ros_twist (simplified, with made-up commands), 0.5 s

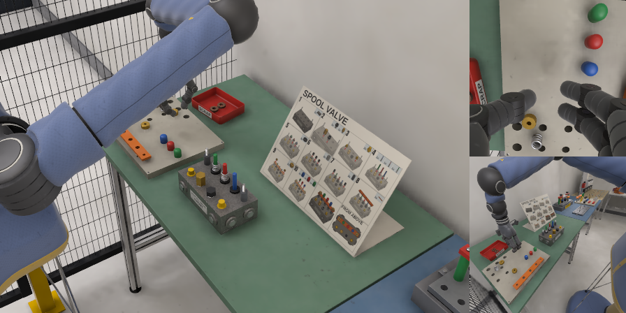R 713 128 96, 0 0 -100, -99 12 0, 28, tips 0 -26 177, 15 24 178, -15 24 178. Base. Camera -191 -1191 1174, 51 59 -63, 75 -66 0

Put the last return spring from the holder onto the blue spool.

twist: {linear: {x: 0.053, y: 0.201, z: -0.049}, angular: {x: 0.00, y: 0.00, z: 0.00}}
gripper: {position: 0.028}
thumb: {thumb_x: 0.000, thumb_y: 0.000, thumb_z: 0.000}
index: {index_x: 0.000, index_y: 0.000, index_z: 0.000}
middle: {middle_x: 0.000, middle_y: 0.000, middle_z: 0.000}
cmd_vel: {linear: {x: 0.000, y: 0.000}, angular: {z: 0.000}}
